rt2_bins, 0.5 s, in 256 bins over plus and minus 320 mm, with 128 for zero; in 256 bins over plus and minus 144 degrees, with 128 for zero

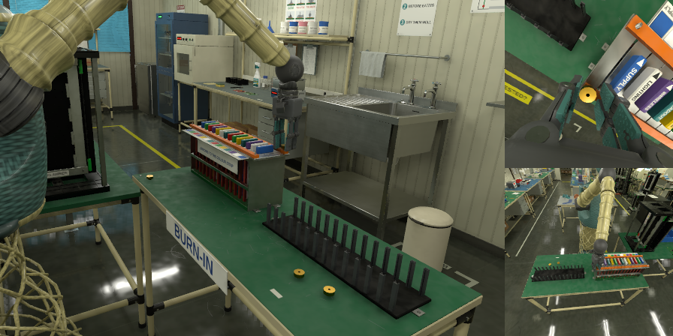R 836 -260 217, 0 0 -100, -14 99 0, 32. Base. Camera -85 -1080 538, 66 69 -32, 73 -68 4

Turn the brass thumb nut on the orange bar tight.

0 128 128 132 128 128 155 182 128 128 128
